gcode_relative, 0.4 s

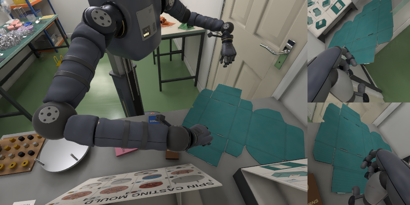R 471 -249 83, 4 10 -99, 35 93 11, 27, tips 16 18 106, 16 76 107, 6 43 74, -10 41 66, -21 39 59. L 425 335 85, 6 -14 -99, -47 87 -15, 27, tips 16 -18 107, 16 -76 108, 6 -43 74, -10 -41 66, -22 -39 60. Base. Camera 528 -569 634, -42 56 -71, 85 53 -9

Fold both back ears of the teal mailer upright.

T1 G91 G1 X0.0 Y0.0 Z0.0 A0.0 B0.0 C0.0 S26.9
T2 G91 G1 X26.4 Y-60.5 Z-9.2 A1.3 B0.5 C-5.0 S27.0
